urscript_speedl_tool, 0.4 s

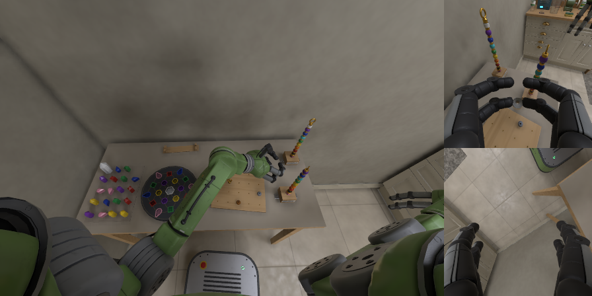R 646 595 158, 0 100 0, -83 0 56, 126, tips 18 -74 147, 18 74 147, -18 74 147, -18 -74 147. L 201 564 331, 80 53 29, 34 0 -94, 12, tips 18 14 131, 18 -14 130, -18 -15 130, -18 15 130. Base. Camera 814, 0 81 58, 100 0 0

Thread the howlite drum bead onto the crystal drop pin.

speedl(in_tool([0.000, 0.000, 0.000, 0.00, 0.00, 0.00]), a=5) # right
rq_move(0) # right
set_thumb([0.000, 0.000, 0.000]) # right
set_index([0.000, 0.000, 0.000]) # right
set_middle([0.000, 0.000, 0.000]) # right
set_ring([0.000, 0.000, 0.000]) # right
speedl(in_tool([0.180, 0.115, 0.021, 0.36, 0.00, -0.22]), a=5) # left
rq_move(231) # left
set_thumb([0.000, 0.000, 0.000]) # left
set_index([0.000, 0.000, 0.000]) # left
set_middle([0.000, 0.000, 0.000]) # left
set_ring([0.000, 0.000, 0.000]) # left
set_base([0.000, 0.000, 0.000])
